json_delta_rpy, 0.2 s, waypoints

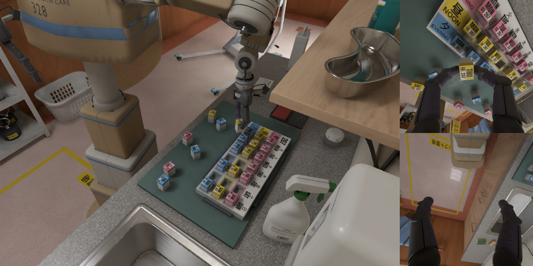R 283 -12 1274, 0 0 -100, 0 100 0, 126, tips 0 -74 146, 0 74 147. L -20 562 1024, 12 7 -99, 84 53 14, 21, tips 0 19 145, 0 -19 146. Base. Camera 671 660 1640, -67 -25 -70, -35 94 1

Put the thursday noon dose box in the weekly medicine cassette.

{"right": {"position": {"x": 0.4, "y": -0.1, "z": -0.1}}, "left": {"position": {"x": 56.9, "y": 17.0, "z": -0.7}, "rotation": {"roll": 0.0, "pitch": 0.1, "yaw": 20.4}, "grip": 0.05, "thumb": {"thumb_x": 0.0, "thumb_y": -7.3, "thumb_z": -2.5}, "index": {"index_x": 0.0, "index_y": 12.0, "index_z": -4.1}}}
